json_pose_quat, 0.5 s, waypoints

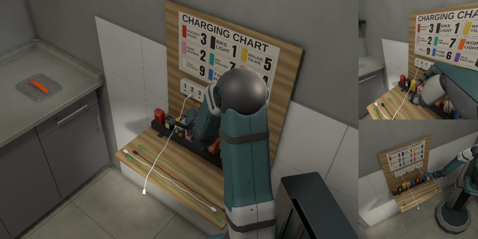R 114 -536 1138, 46 -43 -78, -56 -82 13, 14, tips 15 26 124, 15 68 125, 7 44 74. Base. Camera 278 349 1989, -14 -73 -67, -98 19 0
{"arm": {"position": [0.114, -0.536, 1.138], "rotation": [0.154, 0.907, -0.258, 0.297], "gripper": 0.014, "thumb": [0.015, 0.026, 0.124], "index": [0.015, 0.068, 0.125], "middle": [0.007, 0.044, 0.074]}, "base": [0.000, 0.000, 0.000]}

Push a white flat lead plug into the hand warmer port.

{"arm": {"position": [0.177, -0.536, 1.047], "rotation": [0.132, 0.978, -0.057, 0.152], "gripper": 0.015, "thumb": [0.015, 0.025, 0.125], "index": [0.015, 0.067, 0.125], "middle": [0.006, 0.044, 0.074]}, "base": [0.000, 0.000, 0.001]}
